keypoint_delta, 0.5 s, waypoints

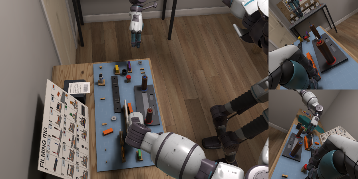R 25 980 1066, -4 98 -21, -16 -21 -97, 0, tips 22 52 153, 34 65 154, 9 64 154. L 27 1098 594, -1 100 8, 17 8 -98, 0, tips 21 -51 153, 34 -64 155, 9 -64 154. Base. Camera 1167, 1 79 61, 100 -1 0

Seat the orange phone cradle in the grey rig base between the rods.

R500500500500501500500501500t500502499i500499499m500499499 L499527516t500497499i500501500m500501499 B500500500
